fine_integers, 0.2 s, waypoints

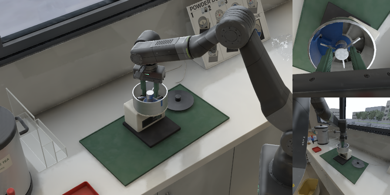R 604 -179 187, 0 0 -100, 99 -12 0, 37. Camera 276 1210 1367, 18 -74 -64, -98 -21 -4
60446,-17860,18721,-23517,-20772,-1,3713

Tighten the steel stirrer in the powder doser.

60455,-17888,18753,-18341,-25457,16,3712
